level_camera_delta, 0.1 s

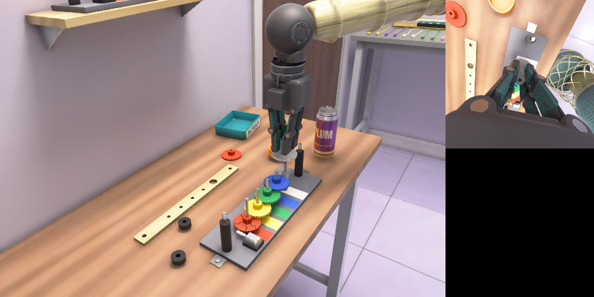R 111 357 632, 0 100 0, 79 0 -61, 12. Camera 488, -3 50 87, 100 6 0

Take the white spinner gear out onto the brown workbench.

R484491532500500500488
